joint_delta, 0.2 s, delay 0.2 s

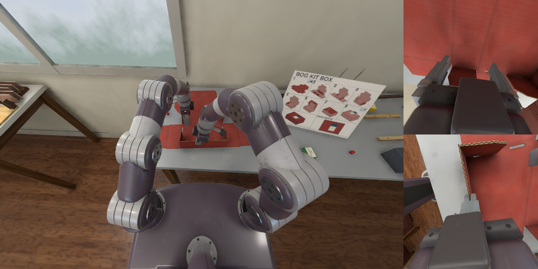R joints -26 12 43 92 25 30 -87, 382 19 69, -1 23 -97, 100 3 0, 2. L joints -11 52 9 69 2 47 -80, 573 87 48, 5 -4 -100, -100 -2 -5, 94. Torso joints 701. Base. Head 0 57. Camera 10 0 713, 54 0 -84, 0 -100 0

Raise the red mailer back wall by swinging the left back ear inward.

R502507508496514492491498 L537500503500473493483500 B500500500
